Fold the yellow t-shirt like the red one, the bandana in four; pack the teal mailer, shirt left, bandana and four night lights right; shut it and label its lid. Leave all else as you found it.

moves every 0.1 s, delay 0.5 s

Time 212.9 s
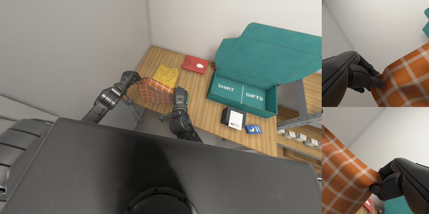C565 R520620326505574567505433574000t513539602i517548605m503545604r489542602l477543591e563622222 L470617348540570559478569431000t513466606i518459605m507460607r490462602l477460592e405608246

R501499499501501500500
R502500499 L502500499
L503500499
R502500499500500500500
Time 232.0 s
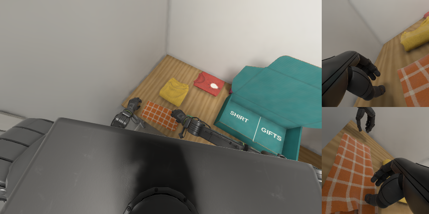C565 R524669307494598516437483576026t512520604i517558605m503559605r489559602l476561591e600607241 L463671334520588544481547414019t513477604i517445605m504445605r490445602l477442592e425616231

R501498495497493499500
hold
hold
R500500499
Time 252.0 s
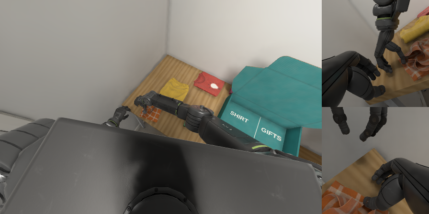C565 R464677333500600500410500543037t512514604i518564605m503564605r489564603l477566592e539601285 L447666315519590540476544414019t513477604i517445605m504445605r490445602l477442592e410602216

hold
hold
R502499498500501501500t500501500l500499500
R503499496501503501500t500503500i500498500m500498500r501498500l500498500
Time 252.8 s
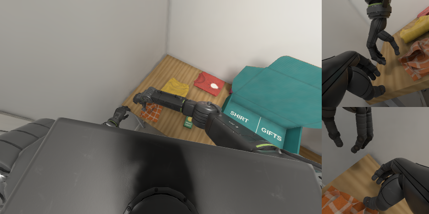C565 R464669333500600500410500543037t512514604i518564605m503564605r489564603l477566592e546599288 L447665315519590540476544414019t513477604i517445605m504445605r490445602l477442592e410602216

R510498485505516506500t500501500i500498500r500497500l500498500
R510498483505518507500t500504500i500496500m500493500r500494500l500495500
R511499483505519507500t500503500i500496500m500496500l500495500
R512500482505519506500t500506500i500496500m500496500r500494500l500495500
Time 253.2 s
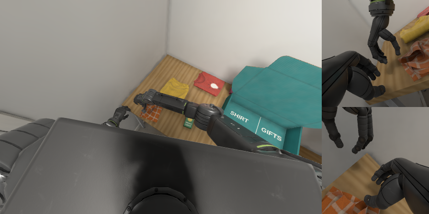C565 R465668331498600502413497549033t512517604i518562605m503562605r490562603l477564592e548601286 L447665315519590540476544414019t513477604i517445605m504445605r490445602l477442592e410602216

R513502481506519506500t500503500i500496500m500496500l500496500
R514503480507520505500t500503500i500496500m500496500r500496500l500495500
R516507479508521505500t500503500i500496500m500495500e500520448
R516509479509521504500t500504500i500495500m500495500r500495500l500495500
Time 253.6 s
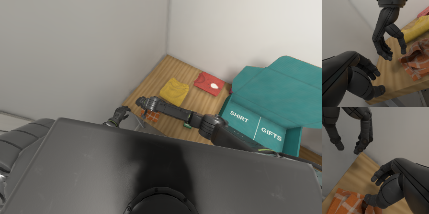C565 R468668327492599508424489564026t513520604i518558605m503558605r490555603l477558592e555609278 L447665315519590540476544414019t513477604i517445605m504445605r490445602l477442592e410602216

R515512480509521504500t500504500i500495500m500495500r500494500l500495500
R512514482508520504500t500504500i500495500m500495500r500494499l500495500
R508515488507517503500t500504500i500495500m500495500l501496500
R504516493505513502500t500504500i500495500m500495500
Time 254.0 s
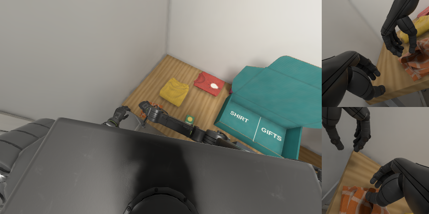C565 R472668321488598516441480578016t513524604i518553605m503553605r490550603l477552592e557617263 L447665315519590540476544414019t513477604i517445605m504445605r490445602l477442592e410602216

R502515499t500504500i500495500m500496500r500499500l500498500
R501513502t500504500m500497500l500499500
R500509503t500504500
R500506503t500502499i500497499
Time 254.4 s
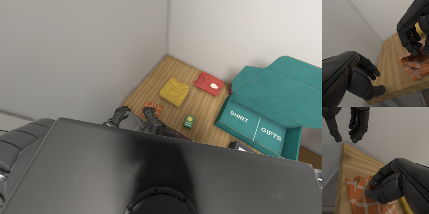C565 R477672316488595528462469587005t513529604i518547605m503547605r490544602l476546592e555622247 L447666315519590540476544414019t513477604i517445605m504445605r490445602l477442592e410602217

R500504504t501509497i499494498m500497499
R500501506t502516493i499490496m501496498
R499500509t501508497i499494498m500498499
R499499512t502512495i499490496m500497498r500496500l500496500
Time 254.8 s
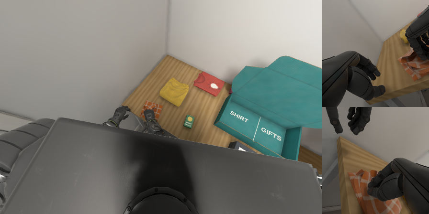C565 R477677316489594532470466589000t513533605i518543606m503542605r490542602l477544592e550623241 L447666315519590540476544414019t513477604i517445605m504445605r490445602l477442592e410602217

R499499514t503518491i498487494m500495497e497498515
R499499516t503518492e499497518
R499499516e500497520
R499499516i496492496e499496520
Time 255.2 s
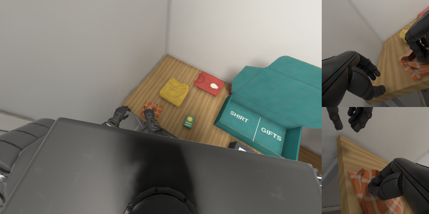C565 R477678317490594532470466589000t512536603i518542606m504540605r490542602l477544592e549623242 L447666315519590540476544414019t513477604i517445605m504445605r490445602l477442592e410602216

R499499516e498495519
R499499516t502511495e498494519
R498499516e497494519
R499499516e498494519
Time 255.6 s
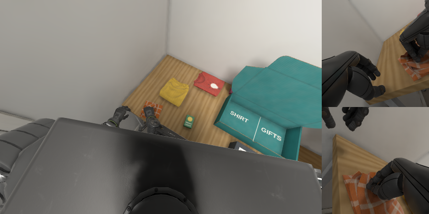C565 R476678322490594532470466589000t512542601i521537604m503539604r490538602l477540592e548622246 L447666315519590540476544414019t513477604i517445605m504445605r490445602l477442592e410602216

R499499515m501495499e497494519
R499499515e497493518
R499499513t502511495m501495498e497494516
R499499509i496492497e498495513
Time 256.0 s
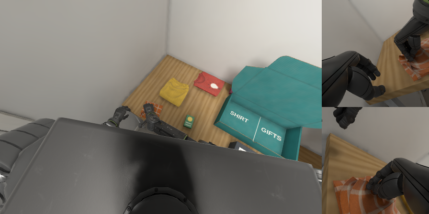C565 R476678328489594532470466589000t513544601i521537604m503539604r490538602l477540592e547621252 L447666315519590540476544414019t513477604i517445605m504445605r490445602l477442592e410602216

R500500505e500497509
R501499502i497489495m502496498e500498505
Rt505510495
hold
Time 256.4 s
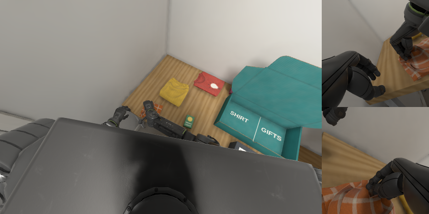C565 R475678333489594532470466589000t512545601i521537604m503538605r490538602l477540592e546619259 L447666315519590540476544414019t513477604i517445605m504445605r490445602l477442592e410602216

hold
R501500499
hold
hold
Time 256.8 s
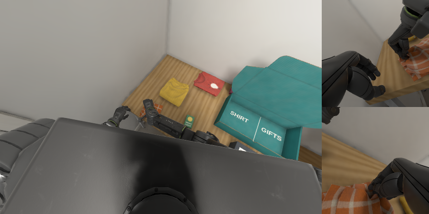C565 R475678335489594532470466589000t511546601i517539605m503539605r490538602l477540592e546617262 L447665315519590540476544414019t513477604i517445605m504445605r490445602l477442592e410602216

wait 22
R500499499e504496510
Re508491521
Re510486530
Re509483533
Re506481533
R501500500e502482529
R501499503500500500500
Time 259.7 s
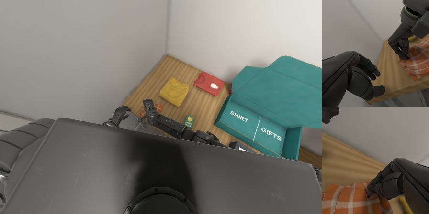C565 R475678335489594532470466589000t512545601i518539605m505538605r490538602l477540592e546617263 L447666315519590540476544414019t513477604i517445605m504445605r490445602l477442592e410602216

R500499506
R500499510
R499499513
R499500515
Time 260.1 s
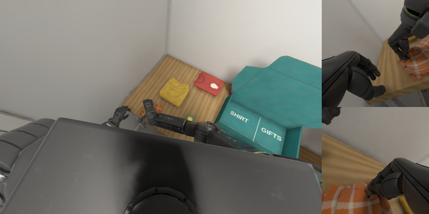C565 R475678335489594533470466589000t512545601i518539605m505538605r490538602l477540592e549612273 L447666315519590540476544414019t513477604i517445605m504445605r490445602l477442592e410602216

R498499515
R498499515
R498499515
R498499516
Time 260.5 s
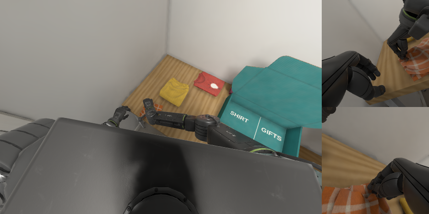C565 R475678337489594533471465589000t512545601i518539605m505538605r490538602l477540592e548609278 L447665315519590540476544414019t513477604i517445605m504445605r490445602l477442592e410602216

R498498516
R497495516
R498494514
R499492510499500500500
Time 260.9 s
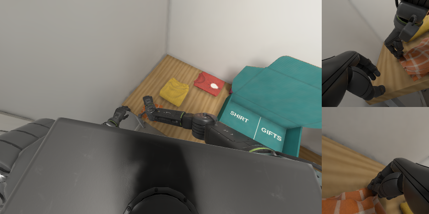C565 R474678342489594533470466589000t512545601i518539605m505538605r490538602l477540592e545607279 L447665315519590540476544414019t513477604i517445605m504445605r490445602l477442592e410602216

R500491506497500500500e501499502
R501488503496499499500e506500502
R501486502496498499500t501498501i500499500m499502500r500504500l500504500e509499503
R502483501496498498500t500494502i501501501m498503501e511497506
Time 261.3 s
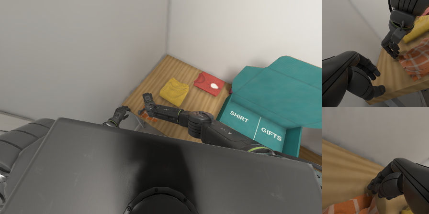C565 R473678348489594533470466589000t512545601i518539605m505538605r490538602l477540592e540605280 L447665315519590540476544414019t513477604i517445605m504445605r490445602l477442592e410602216

R501482501495498498500t499493501i501502500m498503501
R500484500t499492502i501502501m499503502
R501487499496499499500t499493501i501501500
Rt499495501
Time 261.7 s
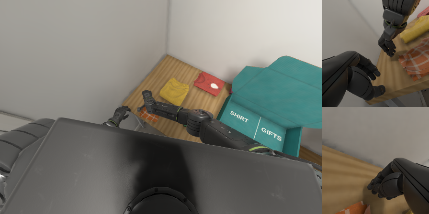C565 R472675351490595530470468590000t512545601i518539605m505538605r490538602l477540592e540604281 L447665315519590540476544414019t513477604i517445605m504445605r490445602l477442592e410602216

Ri501501500m499503501
Rt498496501i502502501
hold
Rt497496500
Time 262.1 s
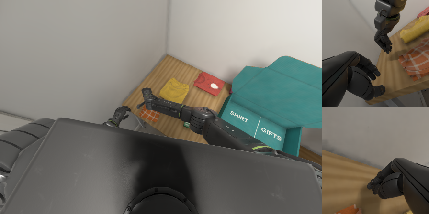C565 R473670351491596525467474591000t512544600i519540605m503538604r490542602l477544592e544603284 L447666315519590540476544414019t513477604i517445605m504445605r490445602l477442592e410602216

hold
R502498499i501502501
R504497498t497495501i502502501
R508495497501502500500t497494501i501504501m500504502r500501500l500501500
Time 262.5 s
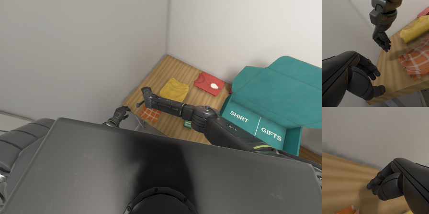C565 R473668351492597523467476591000t512543600i520539604m503538604r490542602l477544592e545602285 L447666315519590540476544414019t513477604i517445605m504445605r490445602l477442592e410602216

R513493496501503500500t497492502i502506502m499505502r500502500l500502500
R519490494500505500500t496485503i502510503m499510502r500507500l500508500
R525488492500506500500t496490503i501507502m499508502r500504500l500504500 Lr500499500
R530487491500507500500t498487503i499507502m500508501r500507500l500505500 L502498500500501500500
R533487490500508500500t501496502i499504501m501503500r500501500l500502500e533502496 L504497502t500501500i500499500m500499500r500499500l500499500
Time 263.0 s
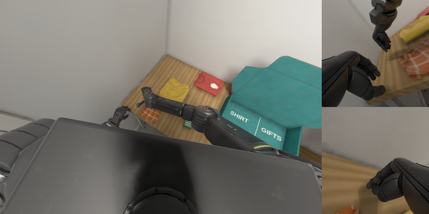C565 R473668351491597523467476591000t512543598i521539605m503538604r490542602l477544592e546602285 L447666315519590540476544414019t513477604i517445605m504445605r490445602l477442592e410602216

R535488490500509500500t502493502i498505500m501507500r500506500l500506500e533501495 L508495506499502501500
R536490490500509500500t502499501i499501499m501502499r500502500l500502500e532501494 L512493510499503502500t500502500i500498500m500498500r500498500l500498500
R537492490500509500500t501495501i499506500m500506500r500506500l500506500e531502491 L518490516499504503500i500498500m500498500
R537494490500509500500t501499500i499503499m500502499r500502500l500501500e529502490 L523487520499505503500t500502500i500498500m500498500r500498500l500498500
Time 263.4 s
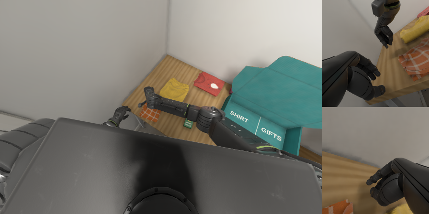C565 R478665350493597523471475593002t509533601i523548607m502546606r490547602l477549592e552604284 L447666315519590540476544414019t513477604i517445605m504445605r490444602l477442592e410602216

R537496490500509500500t501495501i499506499m500506500r500506500l500506500 L528486524498506504500t500502500i500497500m500498500r500498500l500498500
R537499490500510500500t501498501i498502499m500502500r500502500l500501500 L532486525498507504500
R537501490500510500500t501495501i499504499m500505500r500505500l500505500 L534488527498508504500t500503500i500497500m500497500r500497500l500497500
R537503490500511500500t501498501i498502499m500502500r500502500l500501500 L535491527498508504500m500498500r500498500
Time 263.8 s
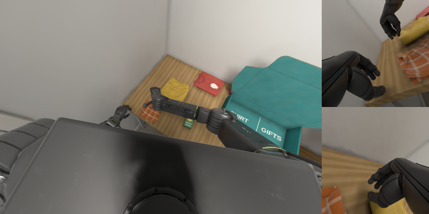C565 R488661347495597524479475595013t510526603i521552608m503552606r489552602l477553592e563605282 L448665316519590540474543414021t513478604i517444605m504444605r490443602l476442592e409602218

R537505491500511500500t501495500i499505499m500505499r500505500l500506500e520502487 L535494527497509504500t500504500i500497500m500496500r500496500l500496499
R537507491500511499500t501498500i499503500m500503500r500503500l500502500e519501488 L536497527497509503500t500502500i500499500m500498500r500499500l500498499
R536508492500511499500t500495500i500505500m500505500r500505500l500506500e517501488 L536499526497509502500t500504500i500496500m500496500r500496500l500496500
R534509492500510500500t500499500i500501500m500502500r500502500l500502500e515501488 L537500526497509502500t500502500i500498500m500499500r500499500l500499500
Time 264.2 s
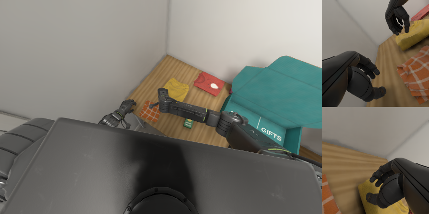C565 R502660344497597525490475596023t511522604i519557606m503557606r489557602l477558592e572605279 L457661325517592536466540415026t512480604i517441605m503441605r490440602l476439592e407606228

R529509493500509500500t500494500i500505500m501505500r500505500l500506500 L538502525496510502500t500504500i500496500m500496500r500496500l501496500
R525508494500508500500t500499500i500501500m501502500r500501500l500503500 L538503525496510502500t500501500i500499500m500499500r500499500l501499500
R518506495t500494500i500505500m500505500r500505500l500505500 L539505525496510502500t500505501i500496501m500496500r500495500l501497500
R512504496500504500500t500493500i500507500m500506500r500507500l501504500 L539506525497510502500t500501501i500499501m500499500r500499500l500499500
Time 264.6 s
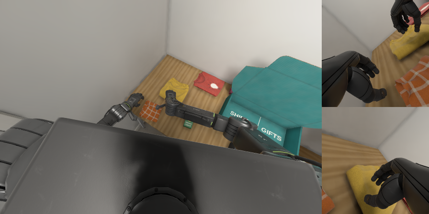C565 R514661341500597525503475597031t513518604i518561605m503561605r489562602l477563592e580606274 L469659334516593532457536417033t512484604i517438605m503437605r490437602l476435591e407610243

R507502498i500506500r500506500 L538507523497509502500t500505500i500496500m500496500r500496500l500497500
Rl500503500 L537508521497509502500t501501500i500499500m500499500r500499500l500499500
L533508517497507501500t501504500i500496500m500496500r500496500l500496500
L527508514498506501500t500501500i500499500m500499500r500499500l500499500
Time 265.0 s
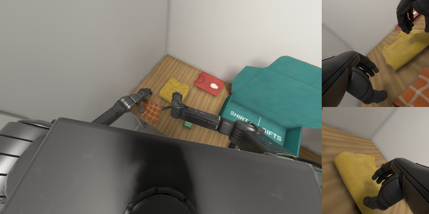C565 R524664339503597524513475596039t512514604i518565605m504566605r489566602l477568592e584607270 L481660343517595526447531421040t512487604i517434605m503434605r490434602l477432592e411612259

Rl500501500 L520507510499504501500t500502500i500498500m500497500r500497500l500497500
L514505507499503501500l500499500
Ll500499500
L504500501500501500500
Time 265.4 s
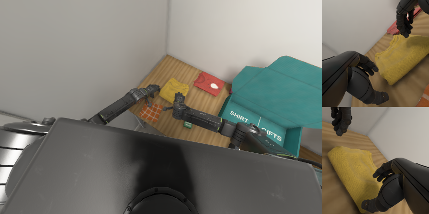C565 R527665338504597524517476596052t512507604i518572605m504571605r489572602l477573592e585607268 L494662350517596521438527426047t512491605i518431606m503431605r489431602l477429592e418613274

L501499499
hold
hold
hold
